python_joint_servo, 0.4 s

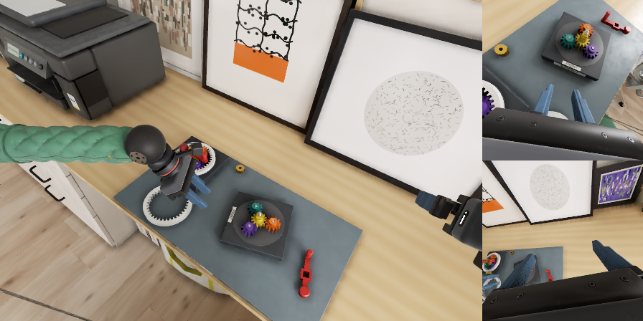R joints 8 79 -17 131 -128 47 37, 663 -406 358, 70 25 -67, 28 -96 -6, 110. L joints 13 37 -48 123 -145 65 4, 559 45 73, 32 -47 -82, -81 -59 2, 36. Torso joints 844. Camera 294 -309 685, 52 44 -73, 68 -74 3
right.servo_j([0.144, 1.377, -0.300, 2.282, -2.232, 0.828, 0.652])
right.gripper.move(0.110)
left.servo_j([0.235, 0.654, -0.835, 2.144, -2.539, 1.140, 0.063])
left.gripper.move(0.036)
torso.move(0.844)

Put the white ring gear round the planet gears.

right.servo_j([0.144, 1.377, -0.300, 2.281, -2.231, 0.828, 0.651])
left.servo_j([0.104, 0.777, -0.724, 2.216, -2.616, 1.139, 0.228])
